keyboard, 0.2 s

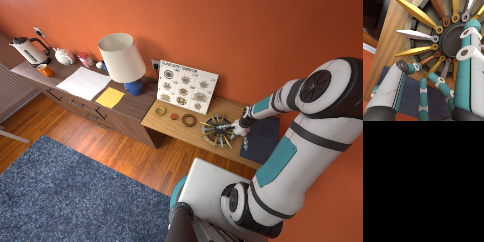R 346 767 339, 1 100 0, 70 0 71, 25, tips 0 -21 147, 108 -35 133, 12 16 146, -12 17 147, -106 -34 135. Base. Camera 830, 0 87 50, 100 0 0

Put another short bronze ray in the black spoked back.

> d31 w14 i1 q2 index 2 -1 -1 little -4 -1 -4
